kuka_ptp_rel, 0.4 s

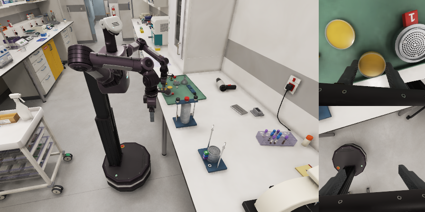R joints 15 134 -8 131 -66 37 130, 324 -377 314, 0 0 -100, 0 -100 0, 110. L joints 93 69 -121 100 -61 -4 109, 421 383 35, 1 0 -100, -17 -99 0, 56. Torso joints 859. Base. Camera 358 -1113 901, 1 81 -59, 100 -2 -1

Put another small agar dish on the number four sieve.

R: PTP_REL {A1 -0.28, A2 -0.07, A3 0.05, A4 -0.10, A5 0.09, A6 -0.14, A7 0.04}
L: PTP_REL {A1 7.36, A2 0.08, A3 4.71, A4 2.49, A5 -11.49, A6 3.75, A7 4.20}
L: GRIP(52.4)
